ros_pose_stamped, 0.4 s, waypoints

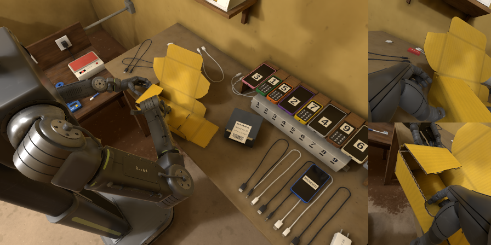R 372 -14 871, -15 -7 -99, 74 65 -16, 81, tips 14 -7 103, 17 78 107, 4 102 102, -10 89 102, -23 88 86. L 415 142 905, 35 -84 -41, -93 -38 -1, 52, tips 13 -8 104, 18 -72 105, 3 -72 105, -10 -73 102, -23 -74 92. Base. Camera 167 -533 1668, 29 46 -84, 76 -64 -9
right_pose: {position: {x: 0.3724, y: -0.0139, z: 0.8712}, orientation: {x: -0.411, y: -0.908, z: 0.064, w: 0.053}}
right_gripper: {position: 0.0806}
right_thumb: {thumb_x: 0.0136, thumb_y: -0.0067, thumb_z: 0.1028}
right_index: {index_x: 0.0171, index_y: 0.0778, index_z: 0.1067}
right_middle: {middle_x: 0.0038, middle_y: 0.1018, middle_z: 0.1016}
right_ring: {ring_x: -0.0103, ring_y: 0.0894, ring_z: 0.1025}
right_little: {little_x: -0.0235, little_y: 0.0880, little_z: 0.0857}
left_pose: {position: {x: 0.4148, y: 0.1419, z: 0.9053}, orientation: {x: 0.696, y: -0.470, z: 0.452, w: 0.300}}
left_gripper: {position: 0.0518}
left_thumb: {thumb_x: 0.0132, thumb_y: -0.0075, thumb_z: 0.1042}
left_index: {index_x: 0.0177, index_y: -0.0720, index_z: 0.1052}
left_middle: {middle_x: 0.0032, middle_y: -0.0718, middle_z: 0.1049}
left_ring: {ring_x: -0.0104, ring_y: -0.0727, ring_z: 0.1022}
left_little: {little_x: -0.0231, little_y: -0.0738, little_z: 0.0917}
base: {forward: 0.0000, left: 0.0000, turn_left: 0.000}

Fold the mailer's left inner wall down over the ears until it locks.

right_pose: {position: {x: 0.3745, y: -0.0156, z: 0.8591}, orientation: {x: -0.412, y: -0.905, z: 0.087, w: 0.060}}
right_gripper: {position: 0.0767}
right_thumb: {thumb_x: 0.0132, thumb_y: -0.0062, thumb_z: 0.1029}
right_index: {index_x: 0.0173, index_y: 0.0804, index_z: 0.1062}
right_middle: {middle_x: 0.0030, middle_y: 0.0841, middle_z: 0.1061}
right_ring: {ring_x: -0.0103, ring_y: 0.0892, ring_z: 0.1024}
right_little: {little_x: -0.0234, little_y: 0.0882, little_z: 0.0857}
left_pose: {position: {x: 0.4486, y: 0.1441, z: 0.9040}, orientation: {x: 0.698, y: -0.464, z: 0.455, w: 0.301}}
left_gripper: {position: 0.0654}
left_thumb: {thumb_x: 0.0132, thumb_y: 0.0012, thumb_z: 0.1038}
left_index: {index_x: 0.0177, index_y: -0.0764, index_z: 0.1051}
left_middle: {middle_x: 0.0032, middle_y: -0.0763, middle_z: 0.1048}
left_ring: {ring_x: -0.0104, ring_y: -0.0771, ring_z: 0.1021}
left_little: {little_x: -0.0232, little_y: -0.0780, little_z: 0.0906}
base: {forward: -0.0001, left: 0.0000, turn_left: 0.000}
